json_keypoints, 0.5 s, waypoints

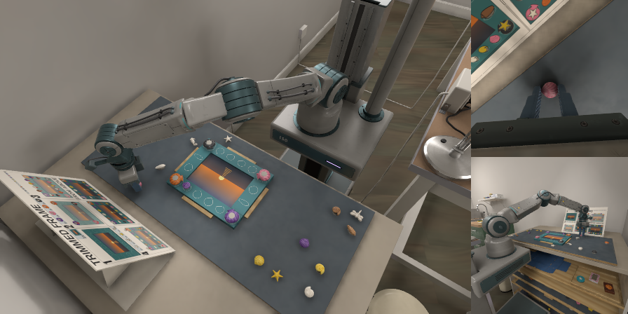R 624 -348 31, 1 0 -100, -55 -84 0, 27. Base. Camera 817 228 864, -45 -37 -82, -59 81 -4
{"arm": {"points": [622.6, -348.1, 151.0, 636.5, -328.5, 31.1, 610.9, -367.8, 30.9]}, "base": [0.0, 0.0, 0.000]}

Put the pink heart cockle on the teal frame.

{"arm": {"points": [611.7, -341.7, 189.9, 618.6, -333.6, 69.9, 607.0, -350.0, 69.8]}}
